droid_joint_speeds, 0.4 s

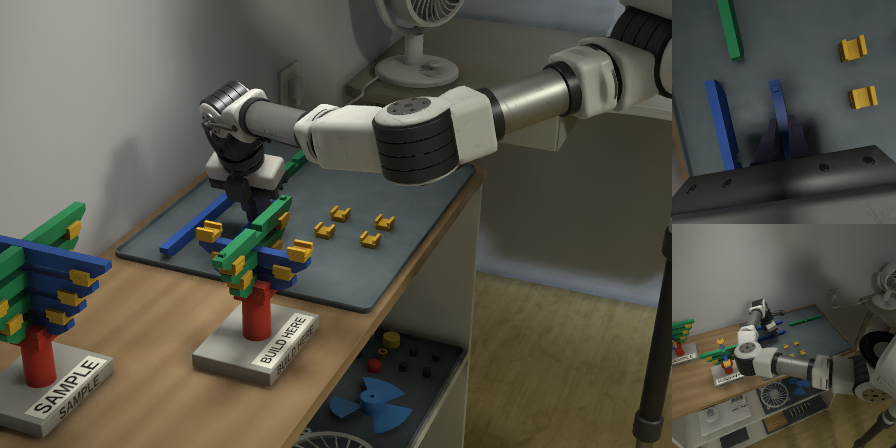R joints -32 81 98 82 78 71 66, 773 -177 25, -15 -35 -93, -92 39 0, 13. Torso joints 679. Base. Camera 647 1374 814, 0 -89 -46, -100 -1 1

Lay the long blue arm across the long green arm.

[-0.07, 0.13, -0.08, 0.14, -0.06, 0.04, -0.24, 1.00, 0.000, 0.000, 0.000, 0.000]
